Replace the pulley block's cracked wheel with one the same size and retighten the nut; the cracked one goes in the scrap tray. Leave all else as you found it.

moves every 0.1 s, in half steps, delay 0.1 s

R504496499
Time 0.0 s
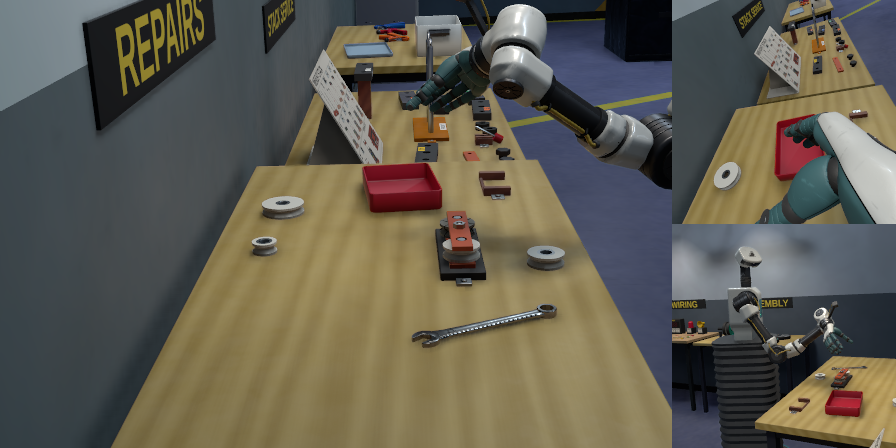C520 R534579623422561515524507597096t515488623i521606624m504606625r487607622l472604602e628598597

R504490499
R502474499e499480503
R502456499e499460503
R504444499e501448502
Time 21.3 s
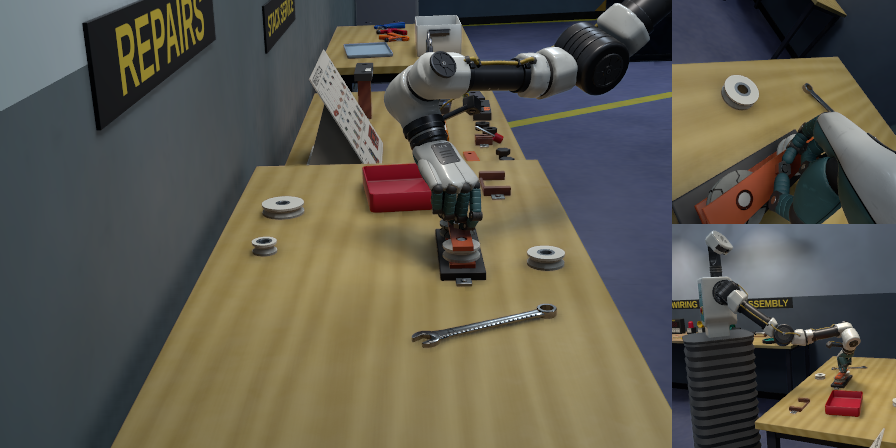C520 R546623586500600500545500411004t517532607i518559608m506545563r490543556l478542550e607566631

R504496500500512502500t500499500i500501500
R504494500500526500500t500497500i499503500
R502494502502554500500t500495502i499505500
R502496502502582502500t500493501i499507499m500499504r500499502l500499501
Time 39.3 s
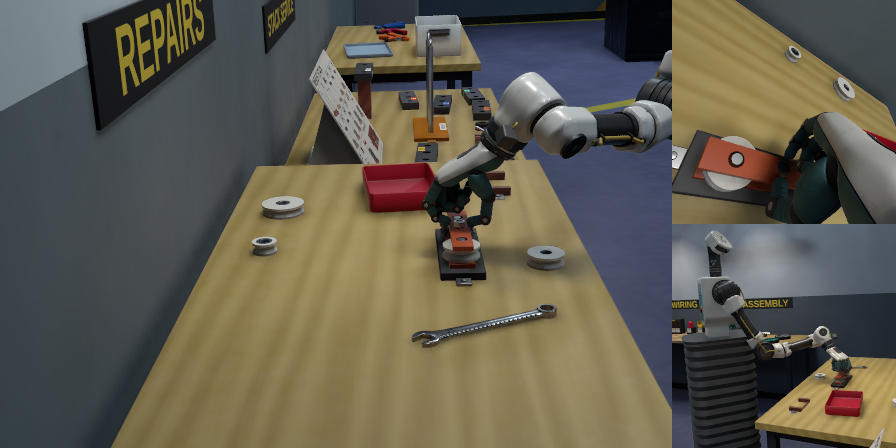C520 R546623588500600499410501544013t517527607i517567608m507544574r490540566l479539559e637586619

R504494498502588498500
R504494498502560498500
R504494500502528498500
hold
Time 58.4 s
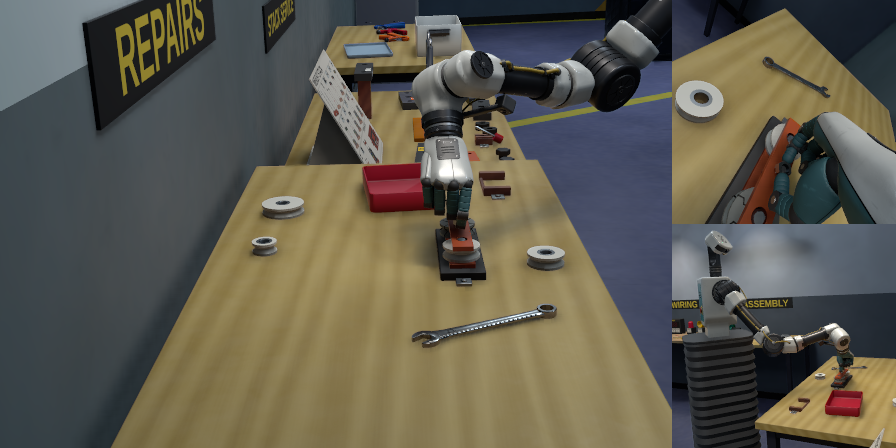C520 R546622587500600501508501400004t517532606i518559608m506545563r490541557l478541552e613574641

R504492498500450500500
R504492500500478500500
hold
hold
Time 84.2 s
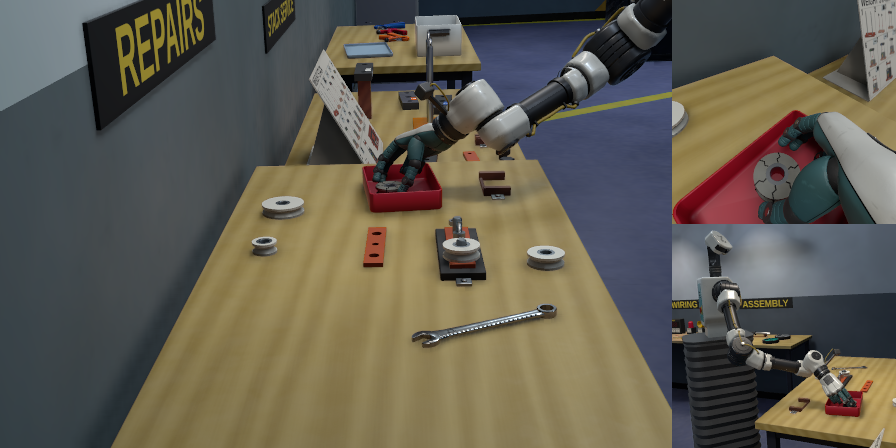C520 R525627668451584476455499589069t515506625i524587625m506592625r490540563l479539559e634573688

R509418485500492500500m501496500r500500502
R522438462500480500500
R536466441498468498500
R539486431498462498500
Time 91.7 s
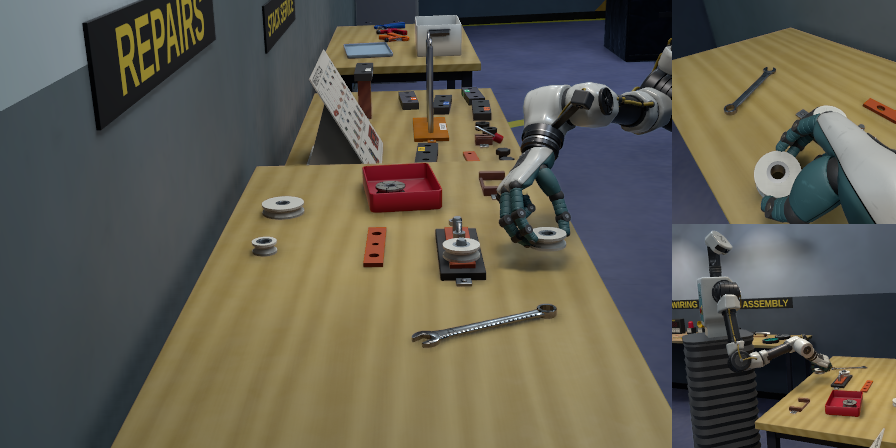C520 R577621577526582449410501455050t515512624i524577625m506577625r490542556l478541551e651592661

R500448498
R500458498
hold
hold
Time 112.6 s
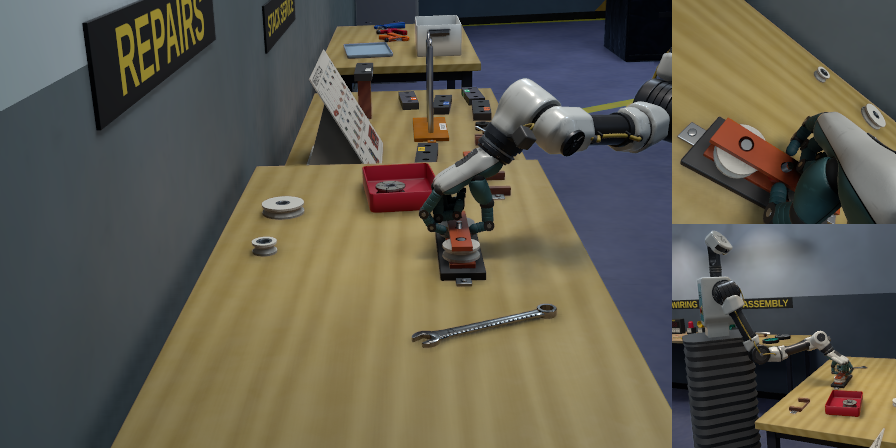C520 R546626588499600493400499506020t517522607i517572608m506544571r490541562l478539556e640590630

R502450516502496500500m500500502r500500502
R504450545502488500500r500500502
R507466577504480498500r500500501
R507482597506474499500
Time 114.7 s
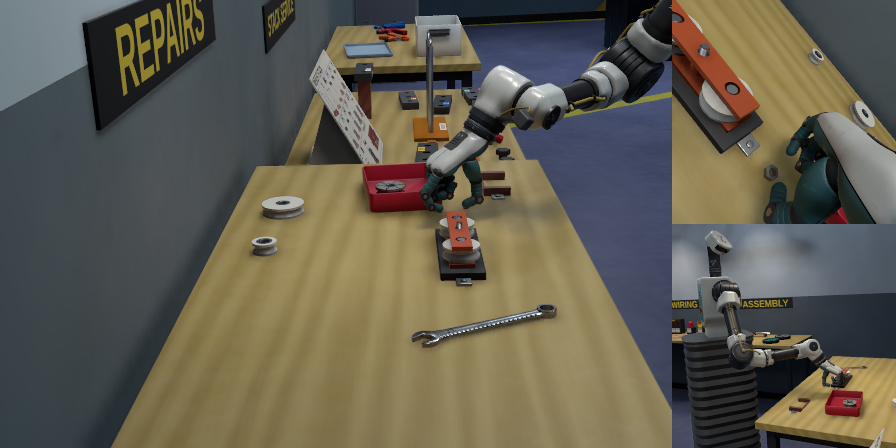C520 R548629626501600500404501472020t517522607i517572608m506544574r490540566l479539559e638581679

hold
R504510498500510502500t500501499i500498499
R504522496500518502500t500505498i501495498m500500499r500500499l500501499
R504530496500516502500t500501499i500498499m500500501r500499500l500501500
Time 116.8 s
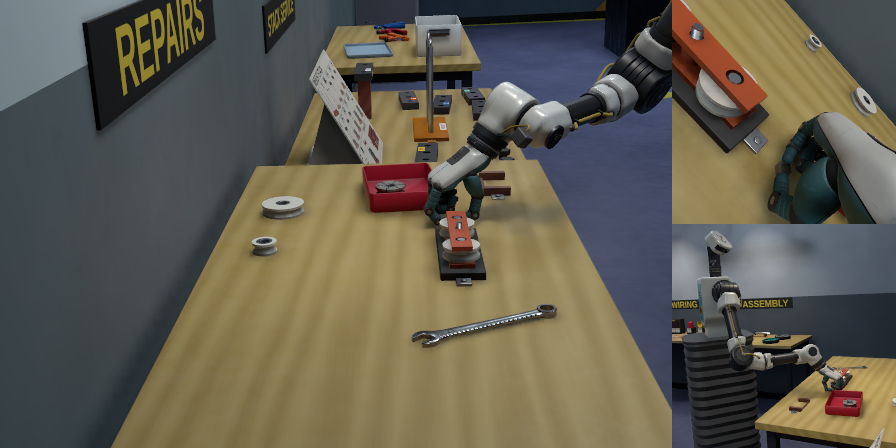C520 R548635625499600500402499481004t518532606i518560607m506544572r490540565l479539558e641585673

Rm500500497r500500497l501501498
Rm500500497l501500498
Ri501492497m500500497r500500497l500500498
hold
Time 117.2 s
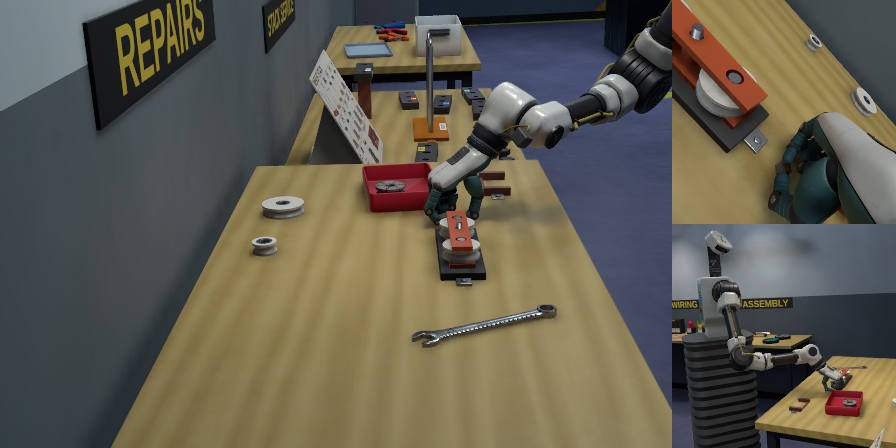C520 R548635625499600500402499481004t518533606i518560608m506544568r490540561l479540555e641585673

Rm500500497r500500497l500500498
hold
hold
Rm500501498r500501498l500501498
R502494498
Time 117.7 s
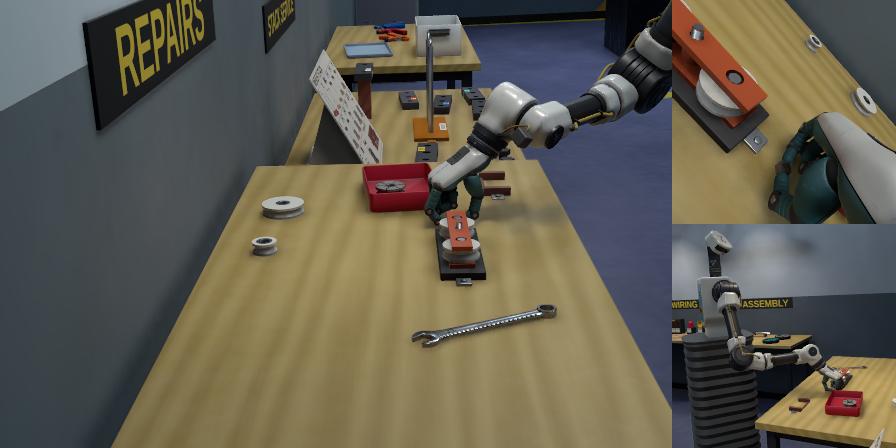C520 R548635625499600500402499481004t518533606i518560608m507544565r491540558l479540553e641585673

R502490498
R502486498t500506497m500501499r499502499l500501499
R500474500
R500458500
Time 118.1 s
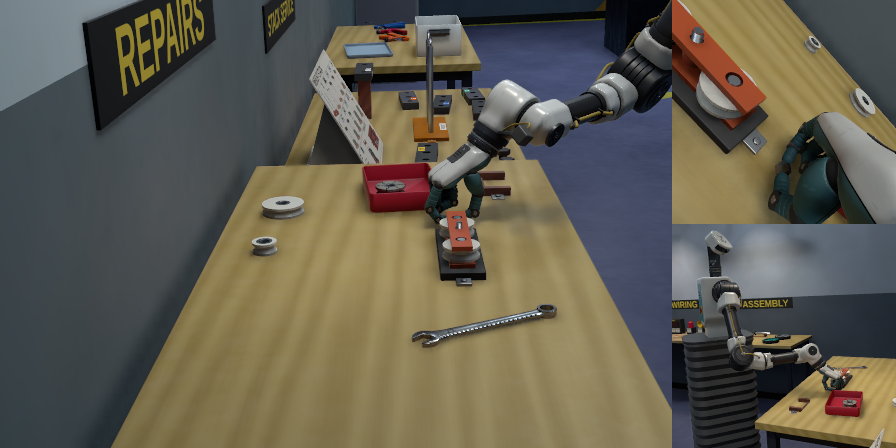C520 R549634625499600500402499481004t518533606i518560608m507545563r490541556l478541551e641584674

R500440496502496500500
R501428488500488500500
R500432480500478500500
R500452476500468498500
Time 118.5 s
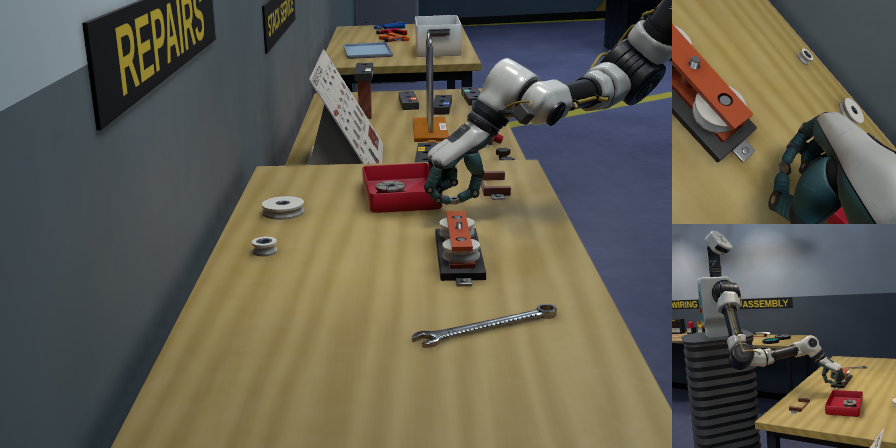C520 R548623624499600500403499477005t517533606i518560608m506545563r490542556l478541551e637581679

R499470472500464498500
R497482470500462500500
R499490470500462500500
R499496470500462500500
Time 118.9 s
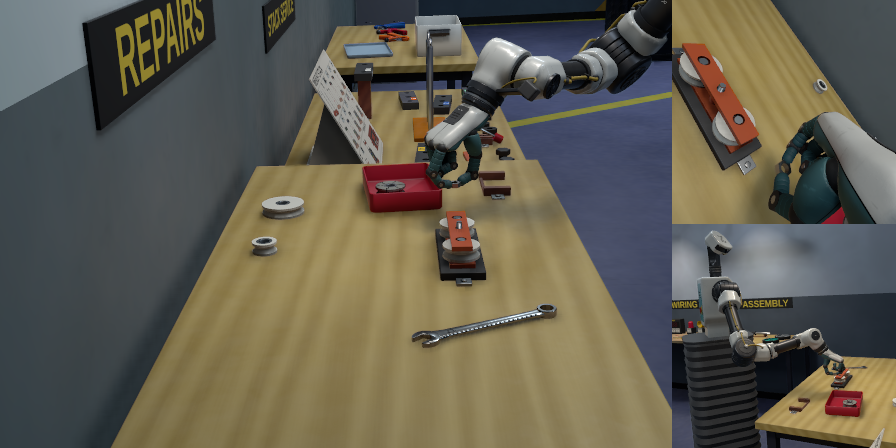C520 R548616619500600500411500455005t517533606i518560608m506545563r490542556l478541551e632576681

R499496472500462500500
R501498472500462500500
R501498470500462500500
R499498470500462500500
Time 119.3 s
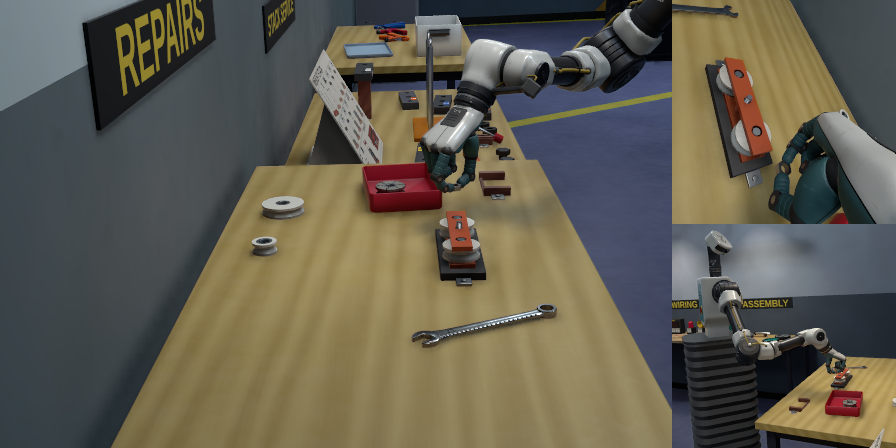C520 R548616614500600501426500432005t517533606i518560608m506545563r490542556l478541551e629576679

R499498472500462500500
R499498472500462500500
R499498472500464500500
R501496472500464500500
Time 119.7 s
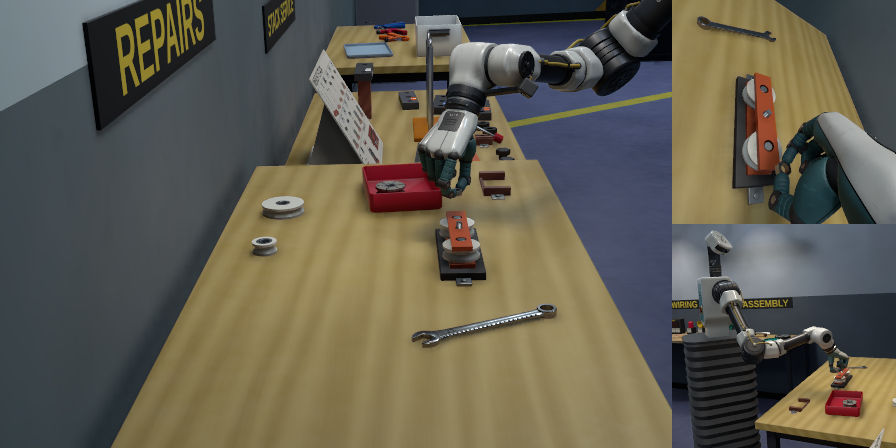C520 R547617608500600501448500415005t517533606i518560608m506545563r490542556l478541551e625576673

R501498472500462500500i502492495r500501500
R499498472500462500500
R499498472500462500500
R501496470500462500500
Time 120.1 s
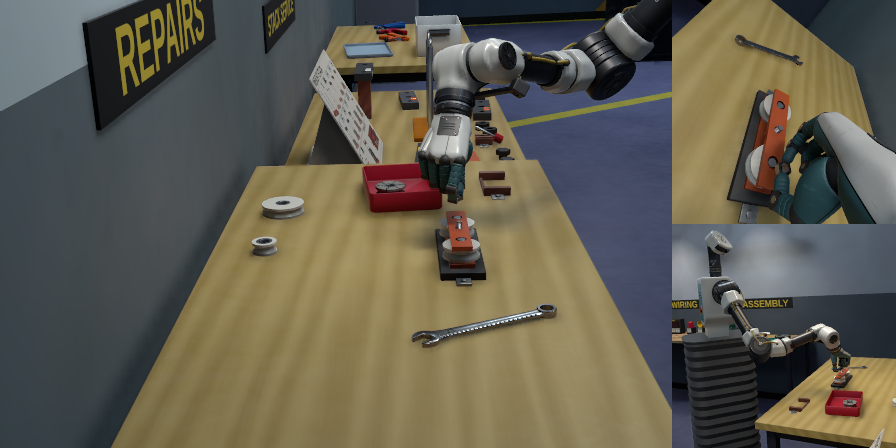C520 R547617602500600501472501404005t517533606i519560608m506545563r490543556l478541551e620576665

R501496470500462500500
R501496472500462500500
R501498472500462500500
R501498472500462500500
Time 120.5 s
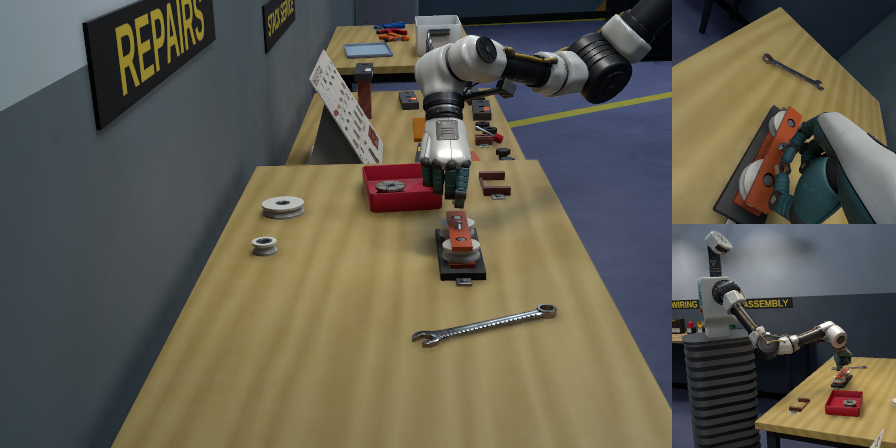C520 R546617596500600500499500400005t517533606i519560608m506545563r490543556l478541551e615575654

R501496472500462500500
R499496472500462500500
R500496474500466500500
R502498476500468500500
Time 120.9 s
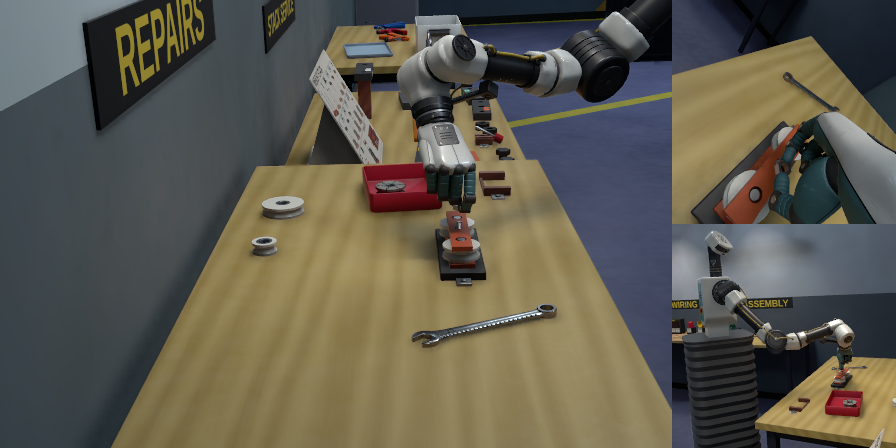C520 R546617590500600500529500404005t517533606i519560608m506545563r490543556l478541551e609570639

R502502482502474500500t501505498
R503510488500484500500
R503510494500492500500
hold
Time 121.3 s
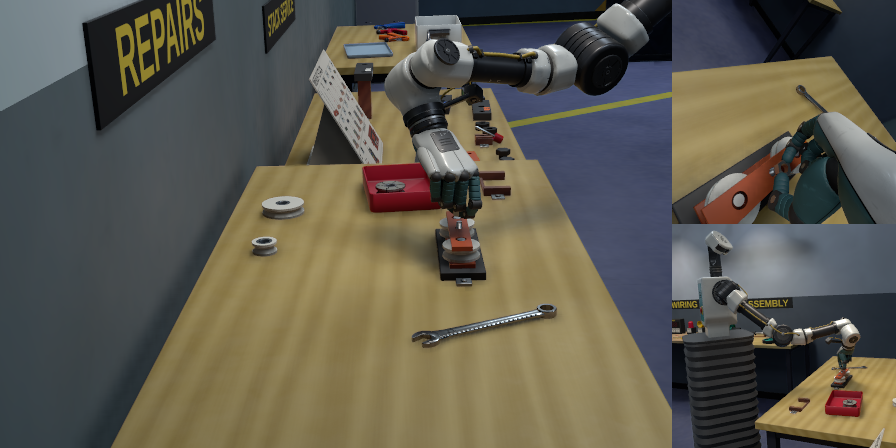C520 R545619587500600500543500410005t518533607i519559608m506545563r490543556l478541551e607566632

R502498500
R504496500500500502500
hold
hold
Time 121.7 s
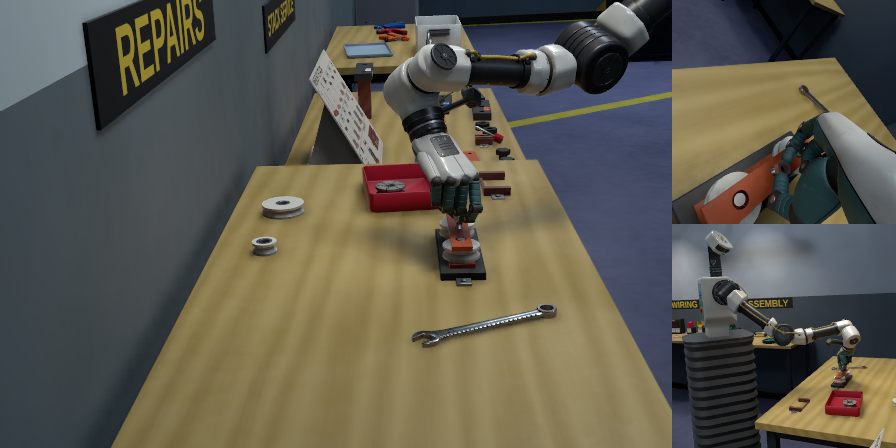C520 R545620586500600500544500410005t518532607i519559608m506545563r490543556l478541551e606566631

hold
hold
hold
R504496502
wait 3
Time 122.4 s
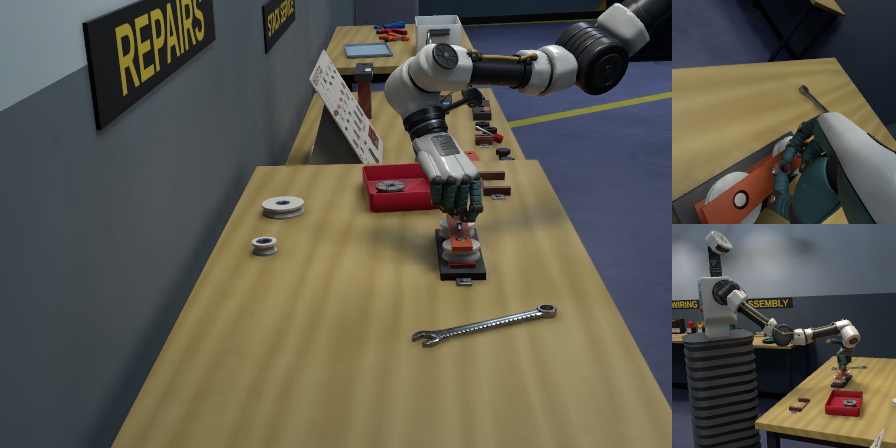C520 R546620587500600500544500410005t518532607i519559608m506545563r490543556l478541551e607566632

R504498498
R504500498
R504502498
R502502498
R502502498
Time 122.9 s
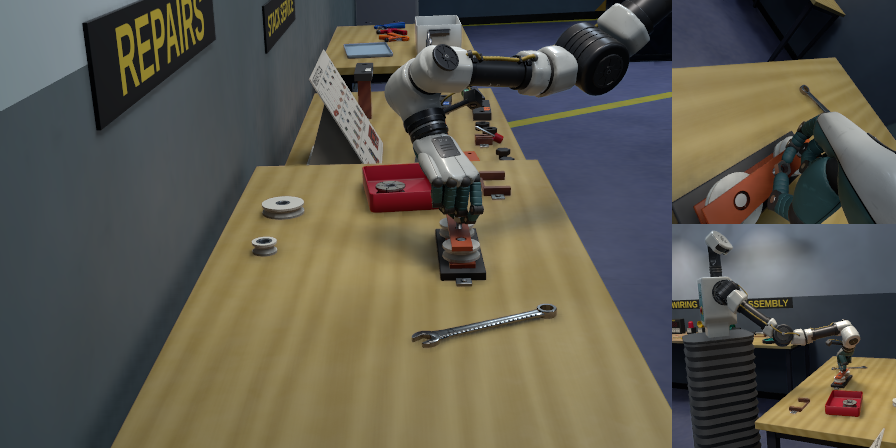C520 R546620586500600500544500410005t518532607i519559608m506545563r490543556l478541551e607567632

R504502498
R504504500
R504504500
R504496500
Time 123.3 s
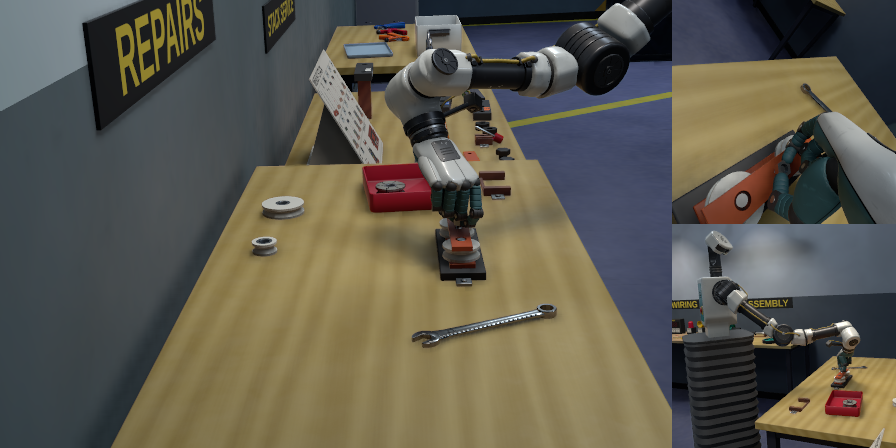C520 R546622586500600500544500410005t518532607i519559607m506545563r490543556l478541551e607566631

hold
hold
hold
hold
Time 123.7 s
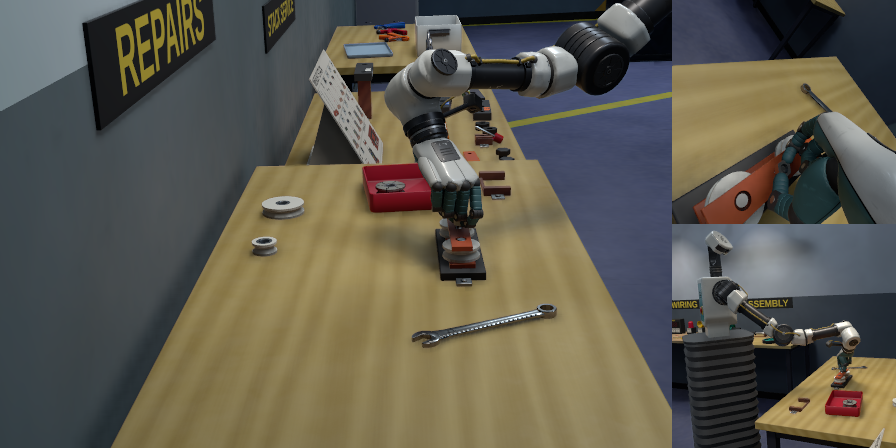C520 R546622586500600500544500410005t518532607i519559607m506545563r490543556l478541551e607566631

hold
R504496502502516500500
R504498504502534500500t500508496i501491495
R504498504500562500500t500509496
R504498504500588500500
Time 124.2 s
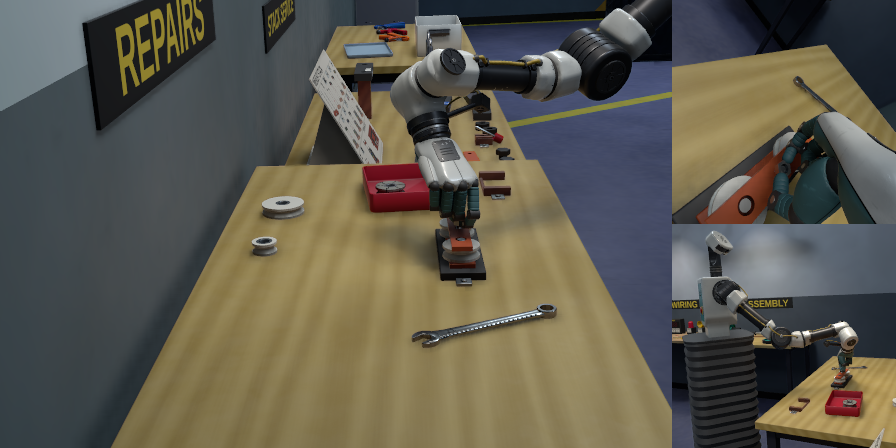C520 R546622586500600501530501405005t518532607i518559607m506545563r490543556l478541551e609569634

R504498504500602500500
R504498504500606502500
R504498504500608502500
R504498502500608502500
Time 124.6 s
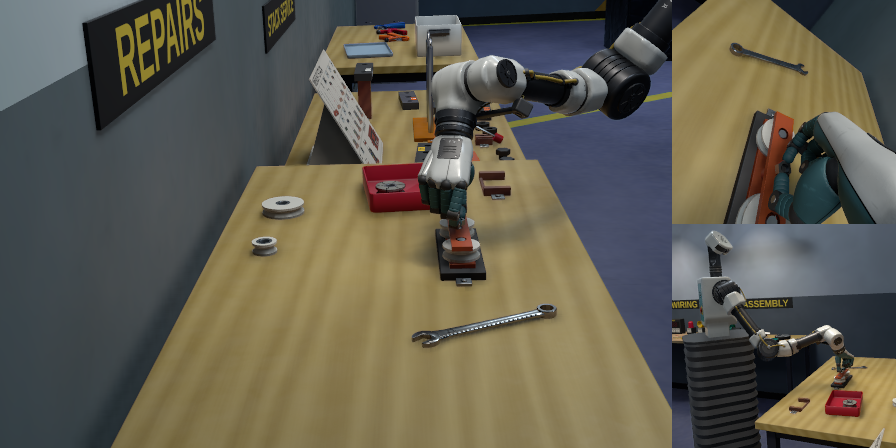C520 R545622587500600501460501408005t518533607i518560608m506545563r490543556l478541551e621580646

R506498503500608502500
R506498503500612502500
R506498503500614500500
R506498503502614500500
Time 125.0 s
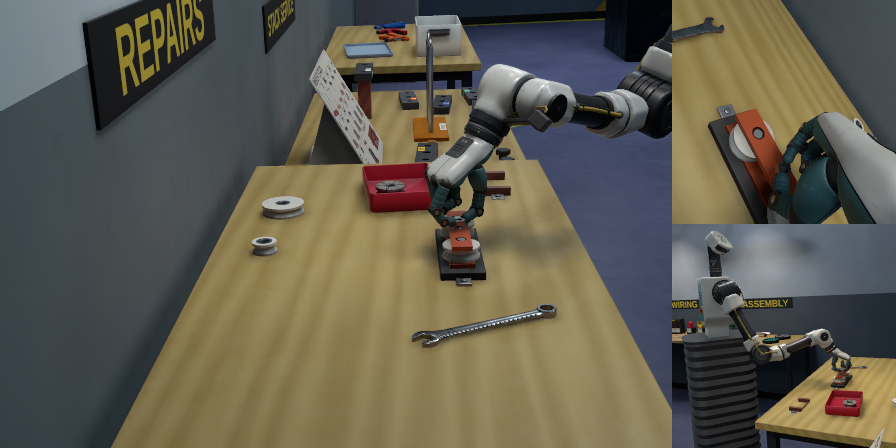C520 R546622588500600500408500462005t518533607i518560608m506545563r490543556l478541551e634588639

R506498501502614500500
R506498501502614502500
R506498501502614502500
R506498499502612500500
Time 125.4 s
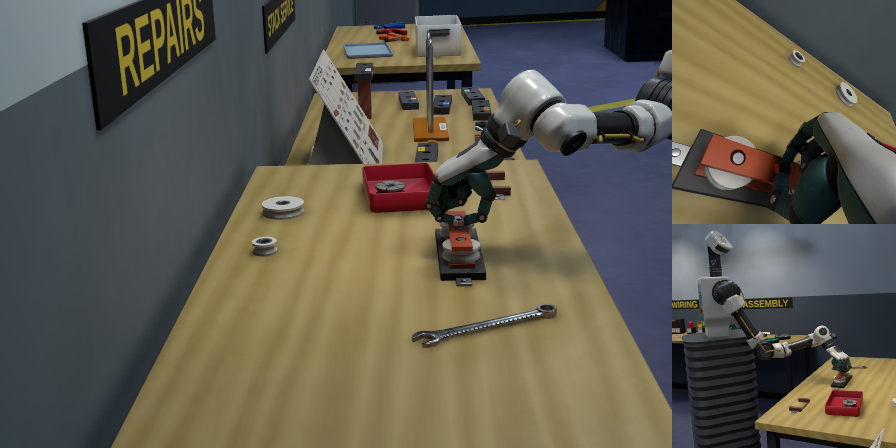C520 R546622588500600500408500540005t518533607i518560607m506545563r490543556l478541551e638587622

R504498498502598500500
R504498498500580500500
R504496500500552502500
R504496500500524500500
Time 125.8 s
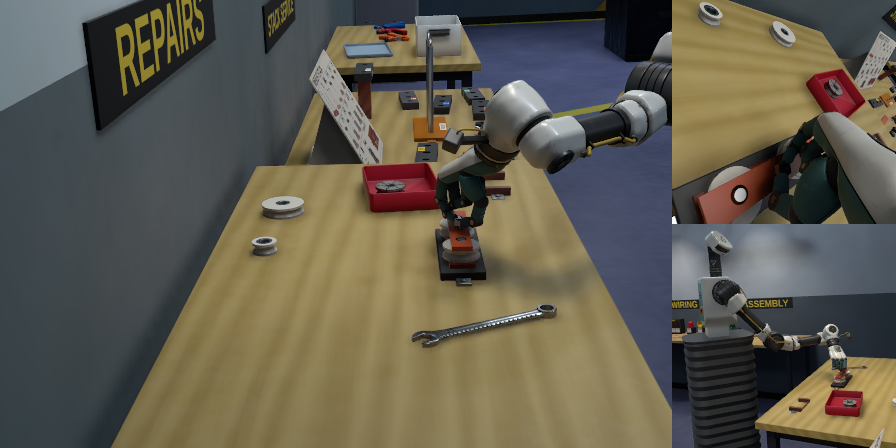C520 R547622588500600500451500587005t518532607i518559607m506545563r490543556l478541551e630577608

R502496500500506500500
hold
hold
hold
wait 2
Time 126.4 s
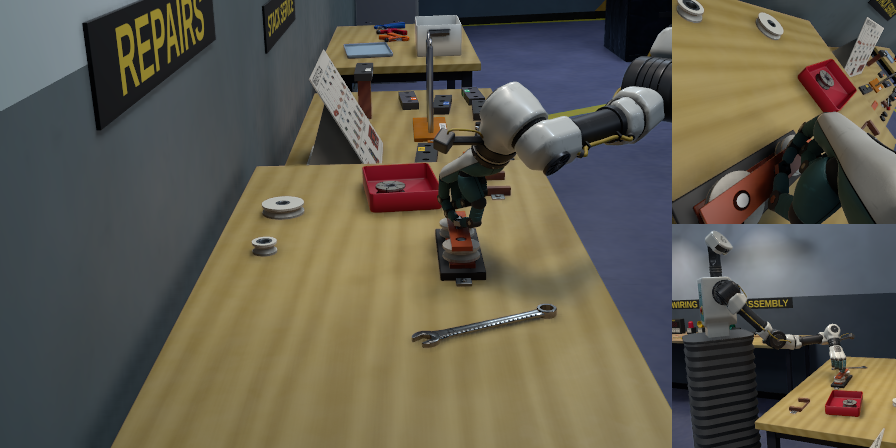C520 R547622588500600501456499590005t518532607i518559607m506545563r490543556l478541551e628575606

hold
R500496498t500506497i501493497
R500496498498496500500t500502499i500498499
R500496498498488500500t500499500i500501500
R502498500500474500500t500496502i499503500
R500500502500442500500t500494501i499506499m500500501
R500498502500408500500t500494501i499507500m500499505r500500503l501498503
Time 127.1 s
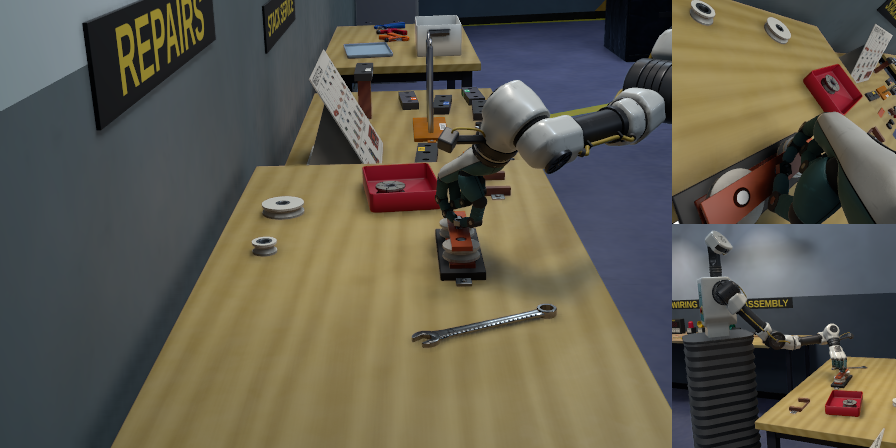C520 R547622587500600500448500585007t518531607i518561608m506545563r490543556l478541551e629577607

R502496502500392500500t500498498i500504500m500499506r500499504l500498505
R502496500500386500500m500500506r500498507
R500496500500386500500m500500506
R500496500498384502500m500499505r500500503l500501503
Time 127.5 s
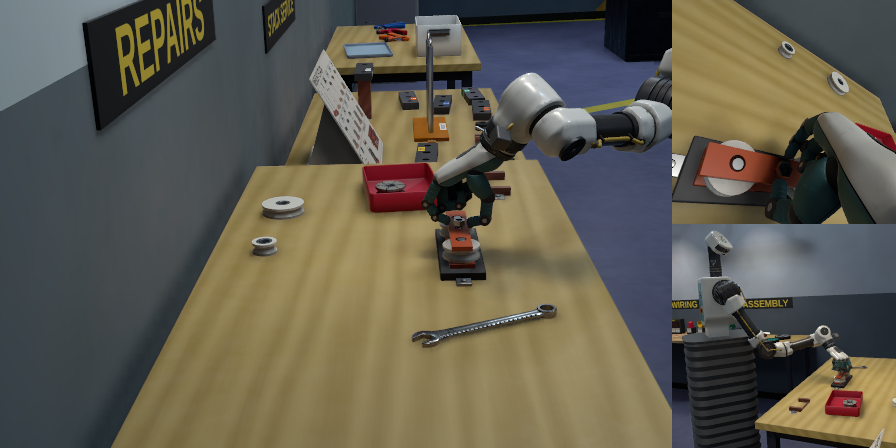C520 R546622588501600500405501531014t518526607i518567607m506544568r490542560l478539555e637587621

R500496498498386500500m500499504r500500502
R500496496498386500500r500500502l500500502
R500496496498390500500l501500501
R500498496498392500500l501500501
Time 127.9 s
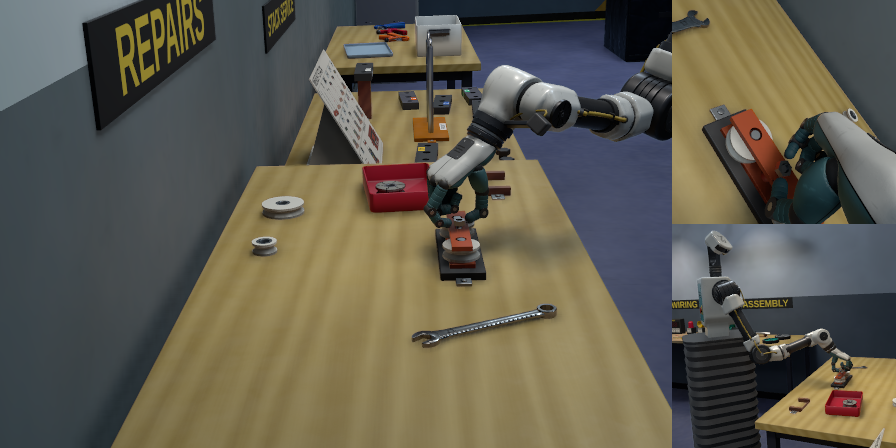C520 R546622588500600501412501452013t518527606i518567607m506544574r490541564l478540558e634588639

R500496496500392500500r500499501l501500501
R502496496500396498500
R502496496498396498500l500499501
R502496498498396498500
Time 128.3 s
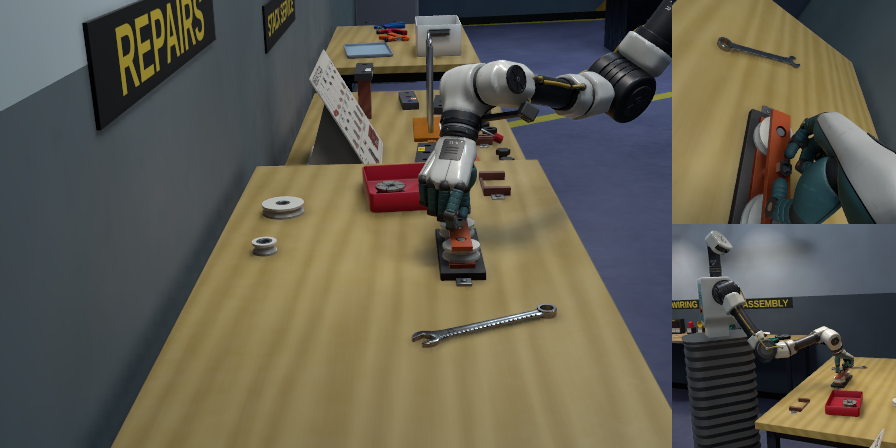C520 R545622587499600501469501405013t518527606i518567607m506544574r490540566l479540559e622581646

R502494498498404498500
R504494496500422498500
R506494497500444498500
hold
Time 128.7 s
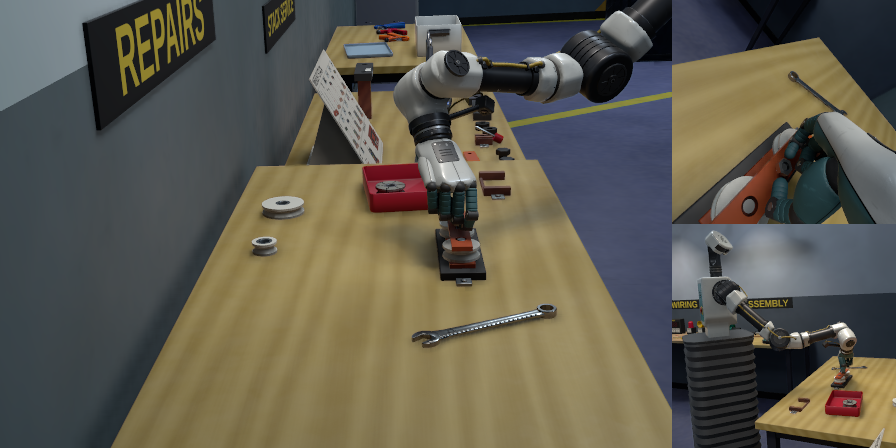C520 R545622587500600500533500406013t518527606i518567607m506544574r490540566l478539559e609569634

hold
hold
hold
Rt500505500i500496500
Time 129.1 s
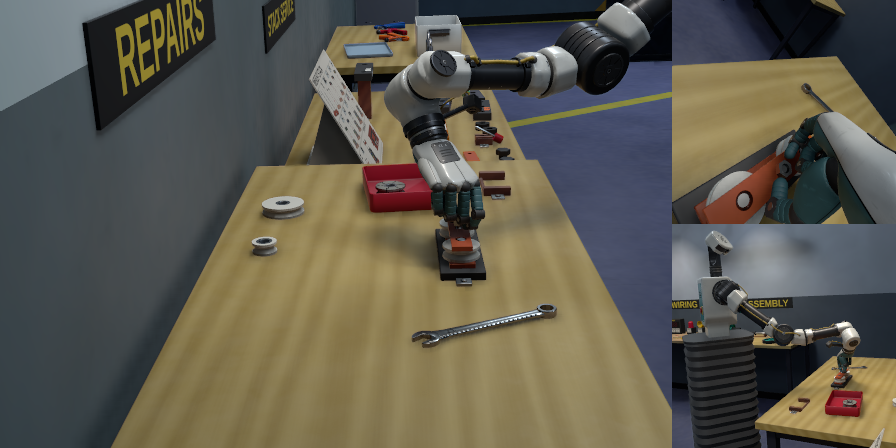C520 R546622586500600500544500410013t518527606i518567607m506544574r490540566l478539559e607566631

hold
R502496500500502502500i500496500
R504496500500506502500t500502500i500496500
R504496500500516500500t500497500i501496500
